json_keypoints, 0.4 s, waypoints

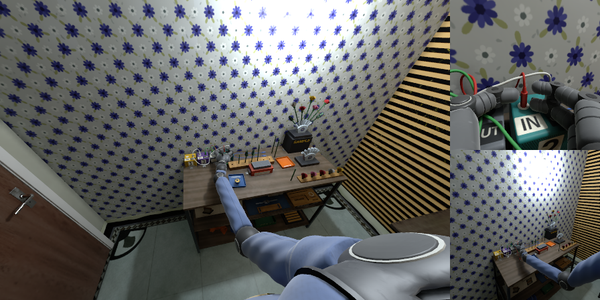R 1096 -379 96, 91 -42 -8, -42 -91 -2, 17, tips 0 -21 159, 15 20 160, -15 18 160. Base. Head -20 38. Camera 140 -35 899, 73 -27 -62, -34 -94 0
{"arm": {"points": [987.3, -329.2, 105.4, 1103.7, -362.5, 96.4, 1088.1, -396.2, 95.8], "thumb": [0.0, -20.7, 158.8], "index": [15.2, 19.5, 160.0], "middle": [-15.2, 18.5, 160.0]}, "base": [0.0, 0.0, 0.000], "head": [-0.352, 0.666]}

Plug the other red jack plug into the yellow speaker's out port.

{"arm": {"points": [927.6, -298.0, 151.0, 1039.4, -322.2, 110.1, 1023.7, -355.9, 104.5], "thumb": [0.0, -20.5, 159.2], "index": [15.2, 19.8, 160.0], "middle": [-15.2, 18.9, 160.3]}, "base": [-0.1, 0.0, 0.000]}
